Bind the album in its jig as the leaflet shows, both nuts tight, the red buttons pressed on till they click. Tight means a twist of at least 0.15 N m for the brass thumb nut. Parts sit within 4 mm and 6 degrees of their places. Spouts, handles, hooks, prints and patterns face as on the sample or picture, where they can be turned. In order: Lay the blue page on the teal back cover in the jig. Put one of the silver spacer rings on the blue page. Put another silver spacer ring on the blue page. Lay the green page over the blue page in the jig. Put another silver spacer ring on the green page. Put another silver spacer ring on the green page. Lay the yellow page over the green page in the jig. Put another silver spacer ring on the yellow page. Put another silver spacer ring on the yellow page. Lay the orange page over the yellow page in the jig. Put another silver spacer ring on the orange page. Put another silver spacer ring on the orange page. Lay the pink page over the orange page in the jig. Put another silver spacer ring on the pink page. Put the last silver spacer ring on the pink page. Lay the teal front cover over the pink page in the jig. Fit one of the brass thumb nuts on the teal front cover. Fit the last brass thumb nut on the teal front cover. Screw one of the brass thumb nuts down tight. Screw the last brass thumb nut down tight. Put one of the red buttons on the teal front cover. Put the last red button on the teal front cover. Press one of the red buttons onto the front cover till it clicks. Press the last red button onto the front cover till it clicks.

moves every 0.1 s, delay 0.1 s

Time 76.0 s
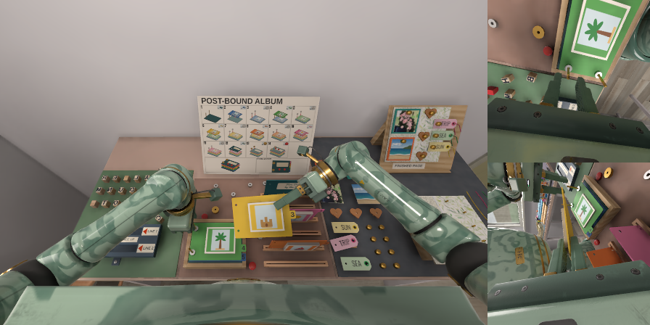C554 R519628305418544463524585548009e601599262 L463647303501600500500500400025e405607261 E500554

R478508491482503497500 L519473495505500491540
R483511492484503497500 L531474492506500489540
R489512495486503498500 L541480490507501488540e519511494
R495509498491502499500 L548485488507501488529e527515491
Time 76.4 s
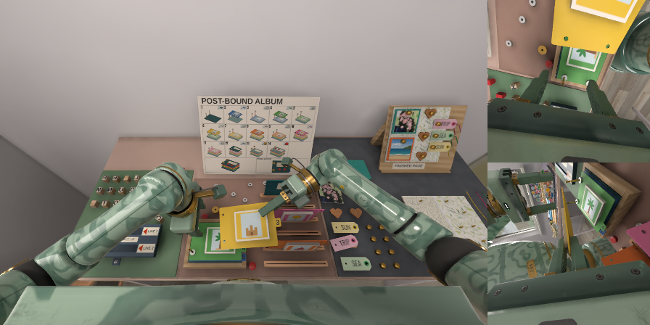C554 R510632302418537456529593523009e595602265 L473637301514599508500508400080e405607261 E500554

R498505499496501499500 L549488488506500489500e529514491
L539491491505500492500e524510493
R500500500499500500500 L525495493504500494500
R500500500 L512498496
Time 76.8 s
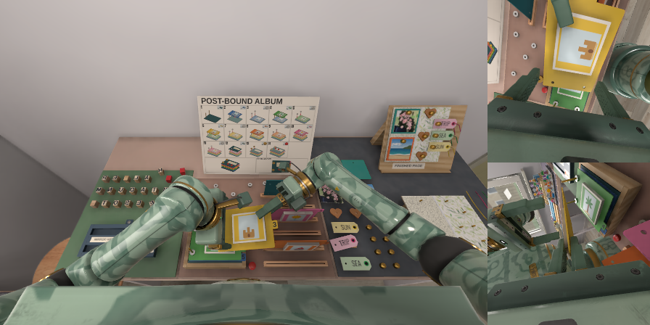C554 R509634302418534455530594516009e592603266 L492633296529594517501517401094e418613257 E500554

L503499499
hold
hold
L501504500500499499500
L503508500
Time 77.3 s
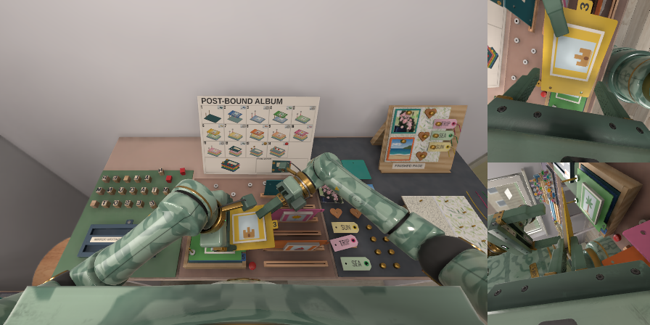C554 R509634302418534455530594516009e592603266 L493632295530594517502517402094e418613256 E500554

L505513500499498499500
L506516501499498499500
L505514501
L503508500
